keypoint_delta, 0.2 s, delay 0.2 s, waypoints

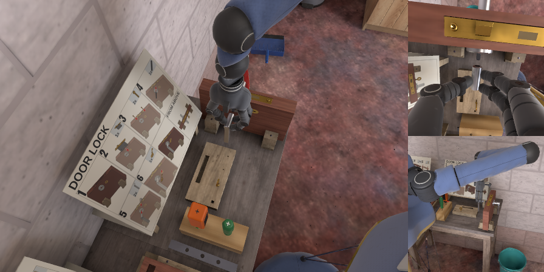R 38 798 467, 0 100 0, 96 0 -30, 12, tips 0 -18 176, 15 17 178, -15 16 178. Base. Camera 1769, -4 89 46, 100 5 0

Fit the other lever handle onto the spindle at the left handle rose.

R500500503513501496491501502t500528485i500477489m500477489 B500500499
